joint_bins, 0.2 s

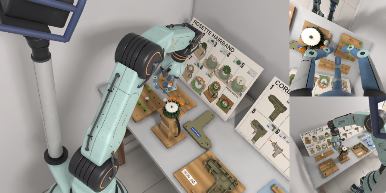R joints -21 22 90 8 79 -67, 385 196 1034, -38 6 -92, 10 99 3, 26, tips 0 -21 146, 18 10 146, -18 11 146. Torso joints 261. Base. Camera -145 -451 1959, 36 53 -76, 83 -56 0

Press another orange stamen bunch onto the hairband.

106 118 152 123 98 153 46 128 128 128 128 128 128 128 128 128 128 128 128 128
